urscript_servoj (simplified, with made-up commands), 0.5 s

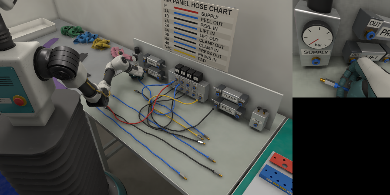R joints 26 4 69 -29 -67 83, 584 -342 -4, 30 10 -95, 30 -95 0, 0, tips 17 34 106, 20 48 107, 7 44 70, -10 40 63, -21 39 57. Torso joints 359. Base. Camera -676 -569 854, 77 11 -63, 8 -99 -7
servoj([0.4471, 0.0658, 1.2005, -0.4999, -1.1628, 1.4531])
rq_move(255)
set_thumb([0.017, 0.034, 0.106])
set_index([0.020, 0.048, 0.107])
set_middle([0.007, 0.044, 0.070])
set_ring([-0.010, 0.040, 0.063])
set_little([-0.021, 0.039, 0.057])
set_torso([0.359])
set_base([0.000, 0.000, 0.0000])

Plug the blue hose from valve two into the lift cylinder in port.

servoj([0.4535, 0.0676, 1.2872, -0.4828, -1.2476, 1.4041])
set_thumb([0.020, 0.050, 0.096])
set_index([0.024, 0.032, 0.094])
set_middle([0.007, 0.044, 0.065])
set_ring([-0.010, 0.040, 0.057])
set_little([-0.021, 0.040, 0.053])
set_base([0.000, 0.000, -0.0001])
